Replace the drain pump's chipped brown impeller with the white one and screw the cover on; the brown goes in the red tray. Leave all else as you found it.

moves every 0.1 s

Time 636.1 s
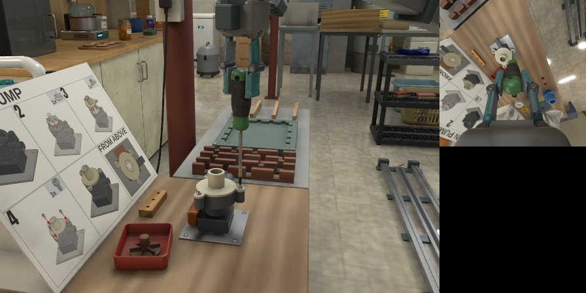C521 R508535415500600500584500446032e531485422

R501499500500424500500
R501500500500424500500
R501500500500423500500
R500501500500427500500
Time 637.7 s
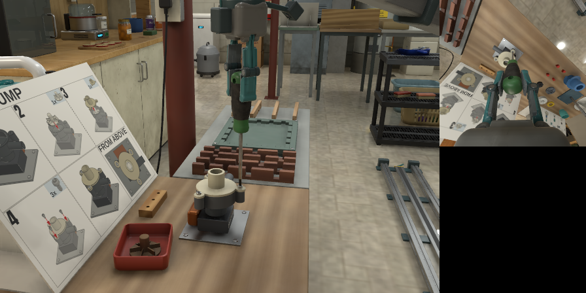C521 R508536415500600500536500407032e531486422

R500502500500578500500
R500502501500578501500
R500502501500578501500
R500502501499578501500
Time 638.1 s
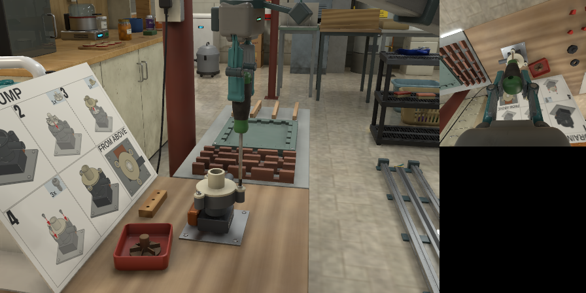C521 R508536416500600500450500413032e531487422

R499502501499578500500
R500502500500578500500
R500502500500578500500
R500502500500578501500
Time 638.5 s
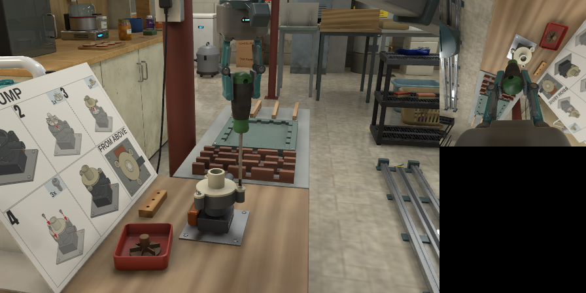C521 R508536416500600500401500485032e531487422

R500502500500578501500
R500502500500577500500
R500502500500577500500
R500502500500574500500
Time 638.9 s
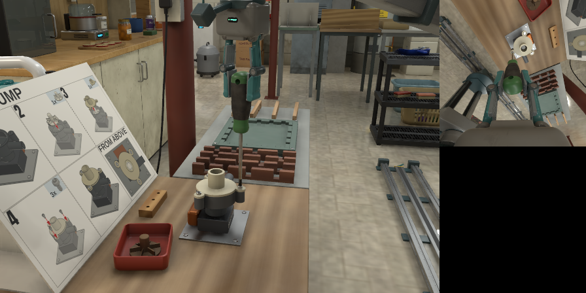C521 R508536416500600500426500567032e531487423

R500502500500553501500
R500502500500529500500
R500502500500511500500
hold
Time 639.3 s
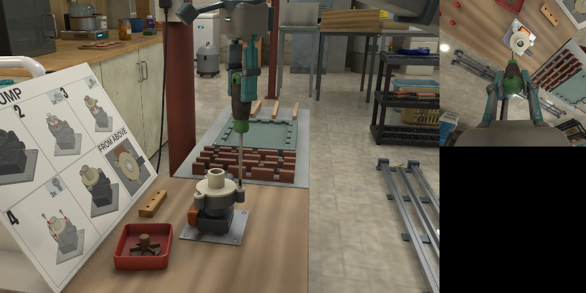C521 R508536416500600500454500589032e531487423

hold
hold
R500499500
R500496500500496500500
R500495500500475500500
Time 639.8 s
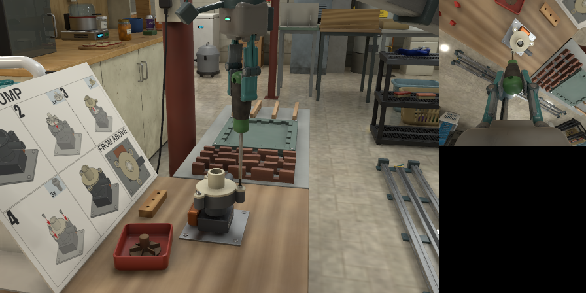C521 R508536416500600500452500588032e531486423

R499495500500451500500
R499498500500433500500
R499499500500426500500
R500500500500424500500
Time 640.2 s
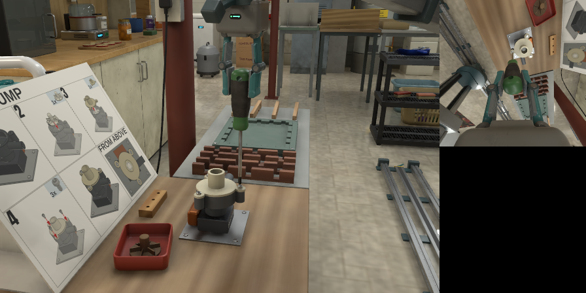C521 R508535416500600500405500532032e531485423

R500500500500424500500
R499500500500423500500
R499500500500423500500
R499499499500423500500
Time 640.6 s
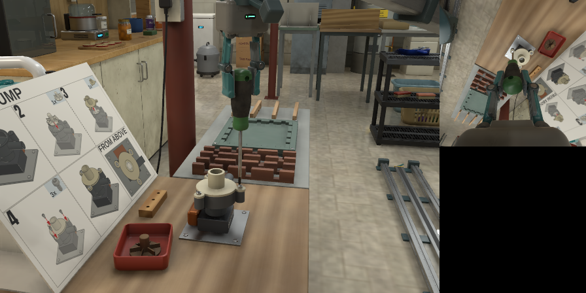C521 R508535416500600500415500447032e531485422

R500499499500423500500
R500500499500423500500
R500500500500423500500
R500500500500424500500
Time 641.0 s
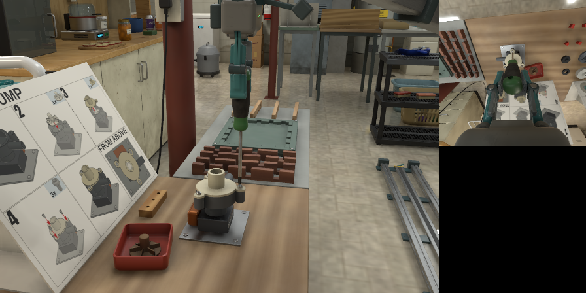C521 R508535416500600500489500401032e531485422

R500500499500424500500
R501500499500423500500
R501500499500423500500
R501499500500423500500
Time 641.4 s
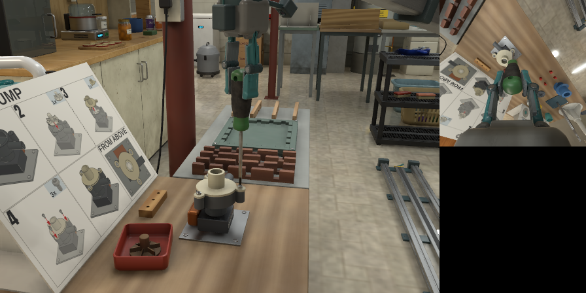C521 R508535415500600500570500429032e531485422

R500499500500423500500
R500499500500423500500
R500500500500423500500
R501500500500423500500
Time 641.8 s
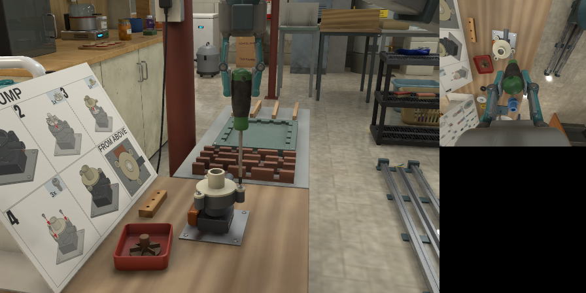C521 R508535415500600500600500510032e531485422

R501501500500427500500
R501503500500448500500
R500506500500476500500
R500506500500515500500
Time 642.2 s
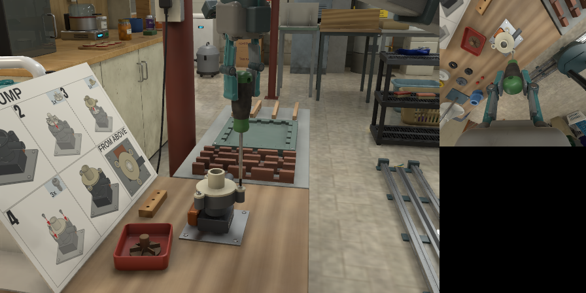C521 R508536415500600500580500559032e531486422

R500504500500546500500
R500503500500567500500
R499502500500575500500
R499502500500577500500
